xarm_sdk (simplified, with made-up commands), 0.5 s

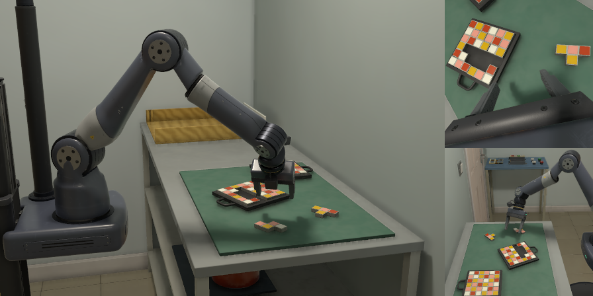R 585 -66 82, 24 53 -82, 90 -43 0, 81. Base. Camera 170 -1378 588, 19 94 -27, 98 -20 -1
arm.set_servo_cartesian([585.0, -66.4, 82.0, -179.7, -35.4, 64.5])
arm.set_gripper_position(627)
base.move(0.0, 0.0, 0.0)

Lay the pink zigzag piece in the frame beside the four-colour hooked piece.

arm.set_servo_cartesian([573.2, -119.5, 80.9, -180.3, -34.5, 44.3])
base.move(-0.2, -0.2, 0.0)
